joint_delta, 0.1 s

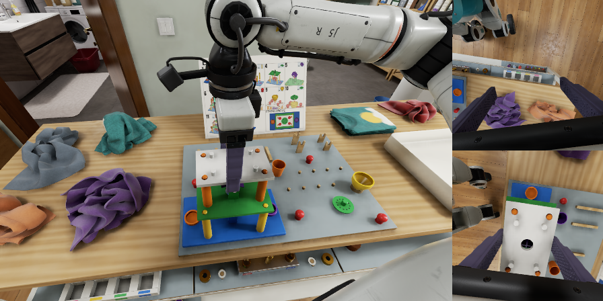R joints 104 41 -86 112 -75 98 -1, 397 -154 218, 0 0 -100, 96 -29 0, 91. L joints 142 67 -104 111 -58 115 -132, 330 329 354, 0 0 -100, 0 100 0, 128. Torso joints 386. Base. Head -24 43. Camera 145 -34 520, 67 -30 -68, -41 -91 0

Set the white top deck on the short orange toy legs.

R499500499501499499500512 L500499500499500500500500 E499500
